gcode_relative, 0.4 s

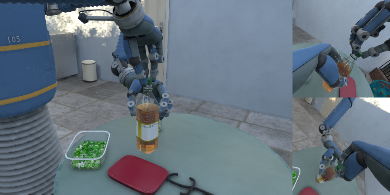R 764 104 1016, 17 8 -98, -18 98 5, 25, tips 26 47 198, 42 98 199, 10 98 199, -18 69 90. L 765 116 880, 45 -77 -45, -87 -50 -1, 76, tips 27 -23 198, 42 -125 200, 11 -125 199, -19 -69 90. Camera 1162 -536 1233, -49 79 -36, 85 53 1

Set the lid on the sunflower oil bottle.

T1 G91 G1 X4.5 Y1.9 Z-1.8 A-2.4 B4.2 C0.0 S10.8
T2 G91 G1 X0.0 Y0.0 Z0.0 A0.0 B0.0 C0.0 S61.3
